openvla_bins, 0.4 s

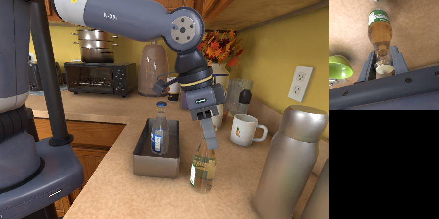R 102 64 356, 30 91 28, 14 -33 93, 30. Camera 1226, 5 -94 -34

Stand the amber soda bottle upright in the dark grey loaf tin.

128 109 121 128 128 128 0
